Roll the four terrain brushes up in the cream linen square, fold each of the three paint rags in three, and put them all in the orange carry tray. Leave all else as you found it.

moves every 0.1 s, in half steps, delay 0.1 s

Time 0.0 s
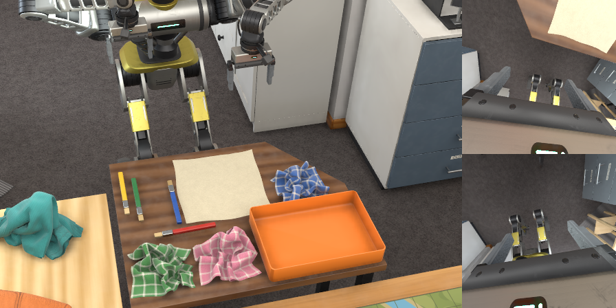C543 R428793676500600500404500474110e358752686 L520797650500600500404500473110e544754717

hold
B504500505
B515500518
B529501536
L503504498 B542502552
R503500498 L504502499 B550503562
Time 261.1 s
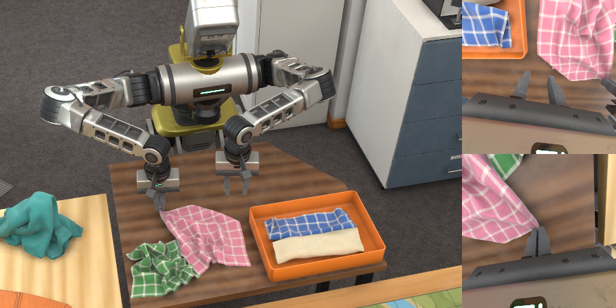C543 R457837560499600501400499490002e392768586 L509820559500600500400500499035e564765607

L491518509500516500500
L485532510500526500500
L482544513500532500500
L484544512500530500500
L484542509500528500500
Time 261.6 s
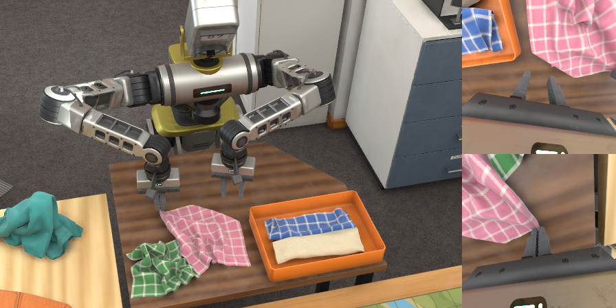C543 R457837560499600501400499490002e392768586 L506827562500600500401500517035e564768606

L486538505500522500500
L490534502500516500500
L493530497500512500500
L497528492500510500500
L498526490500506500500
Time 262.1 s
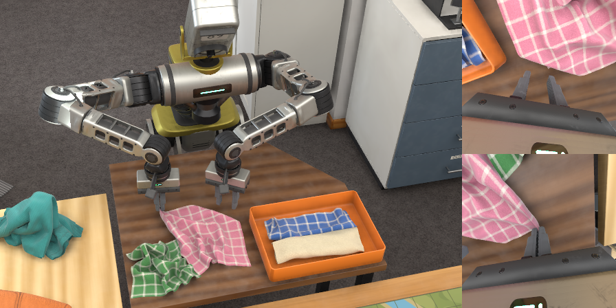C543 R457837560499600501400499490002e392768586 L503837563500600500406500535035e562773603

L498522490500504500500
L496516491
L496512491
L497508495
L498504497500500500497
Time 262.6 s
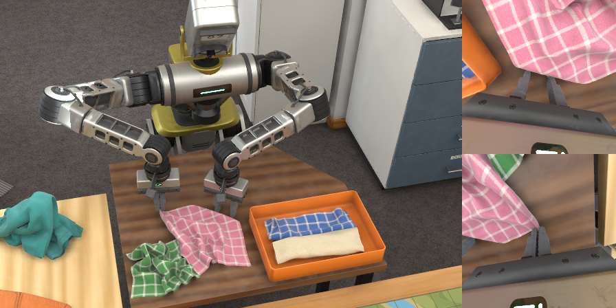C543 R457837560499600501400499490002e392768586 L502842560500600500408500539035e560777602

hold
L500502497
Le498494501
L500502500
hold
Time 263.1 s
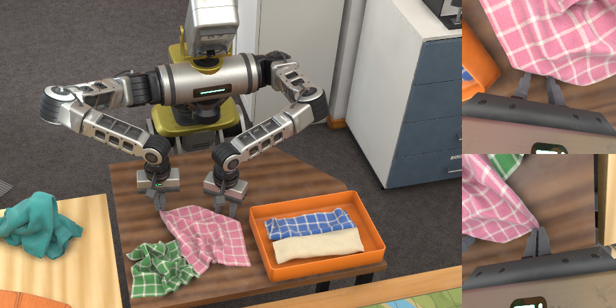C543 R457837560499600501400499490002e392768586 L502843559500600500408500539032e560777601

hold
L500502500500500500503
hold
L500504500
L500504500500500500497
L501504502
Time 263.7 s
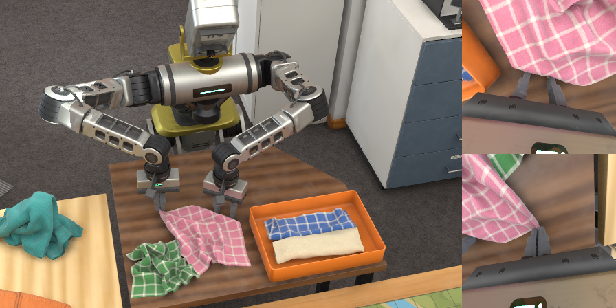C543 R457837560499600501400499490002e392768586 L502843559500600500408500539035e560776602

L503506505502498499500
L506506513502496499500
L512504521502492499500
L515506528502488499500
L517506532502486499503
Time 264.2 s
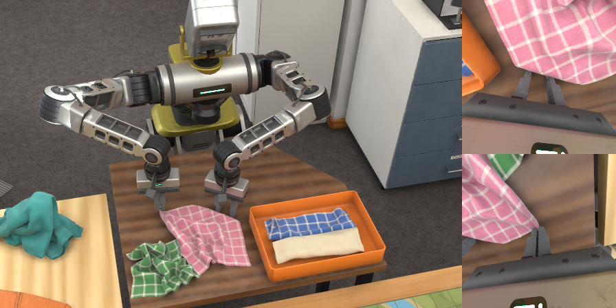C543 R457837560499600501400499490002e392768586 L503843562499600500407499536032e562776602

L517506535502488499500
L517506535502488499500
L516506533500488497500
L517506532500488497500
L517506532502488499500
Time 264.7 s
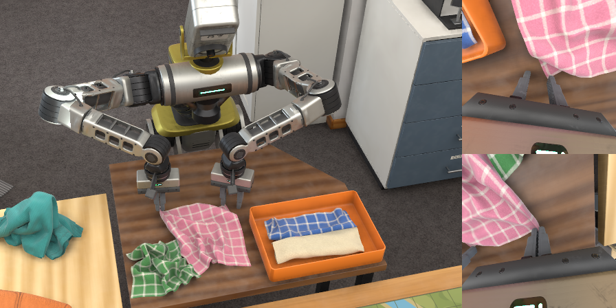C543 R457837560499600501400499490002e392768586 L507843570499600500403499524035e569773605

L514506527502490499500
L508504519502494499500
L505504511502496499500
hold
hold
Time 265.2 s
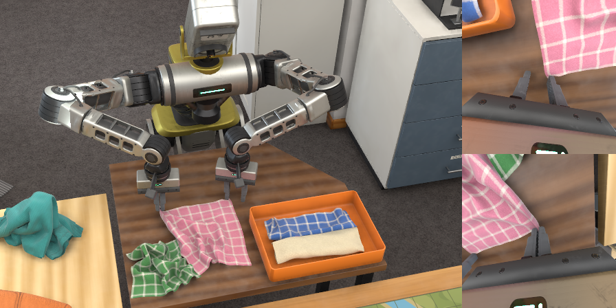C543 R457837560499600501400499490002e392768586 L510843575499600500401499517035e573772608

hold
L500498500502498499500
L500490500500496497500
L494482499500490497500
L488478496502484499500
L484482494500478500500
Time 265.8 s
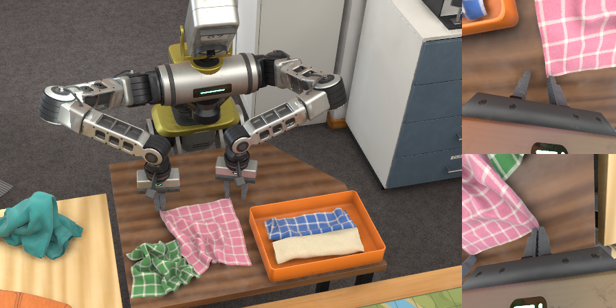C543 R457837560499600501400499490002e392768586 L509841576500600500401500513035e572771608

L481490494500472500500
L477496492500468500500
L474498491499466498500
L475498493499472498500
L482500495500480500500
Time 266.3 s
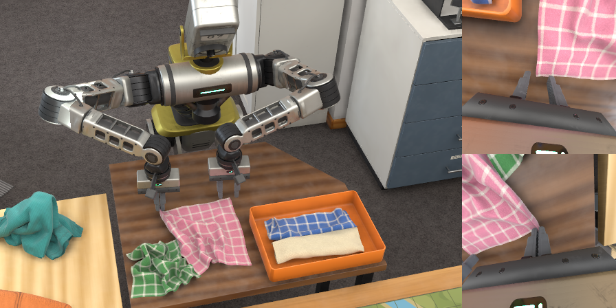C543 R457837560499600501400499490002e392768586 L504838574501600500401501486035e566769606

L490500497
L497500500500496500500
L500500500
hold
hold
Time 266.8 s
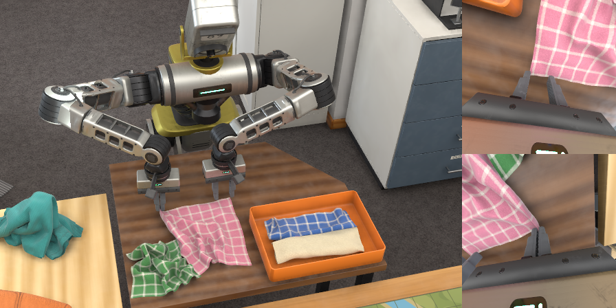C543 R457837560499600501400499490002e392768586 L501838573501600500403501477035e563769605

hold
L500506500
L498514501500498500500
L497518500500496500500
L497516500
L497516500500498500500
L498514501500498500500
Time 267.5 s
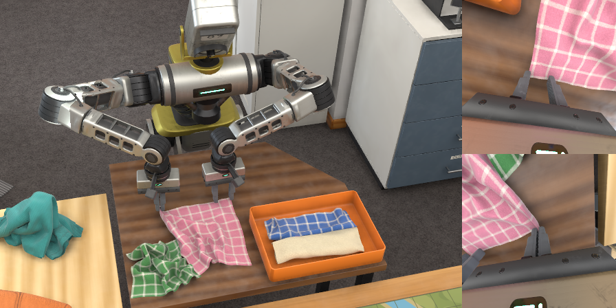C543 R457837560499600501400499490002e392768586 L501841573501600500403501475035e563770605

L500508500500498500500
L500504500500498500497
Le498496501
hold
hold
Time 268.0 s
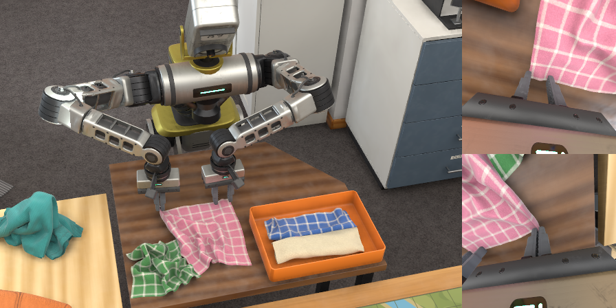C543 R457837560499600501400499490002e392768586 L500843573501600500404501473032e563770604

hold
hold
L503506500
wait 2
L500506500502500499496
hold
L498506501502500499495
L497506500
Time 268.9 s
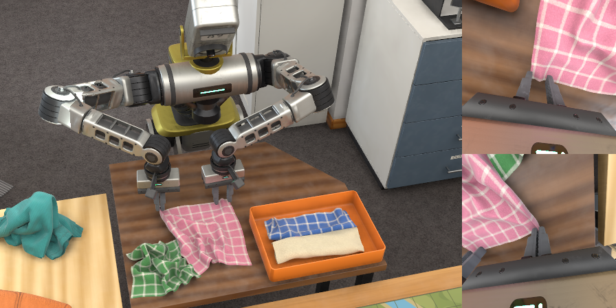C543 R457837560499600501400499490002e392768586 L500843573500600500404500473028e563770604

L497506500500500500494
L497506500
L497506500502500499495
hold
R499500498500502500500 L497506500500500500496
